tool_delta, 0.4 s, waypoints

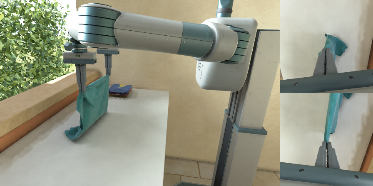R -188 262 1166, 1 100 -1, -99 1 17, 4. L -249 262 807, 1 100 0, -100 1 4, 3. Base. Camera 1339, 1 32 95, 100 -3 0

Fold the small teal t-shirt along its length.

R500508479500499500500 L499509479500500505501 B500500500
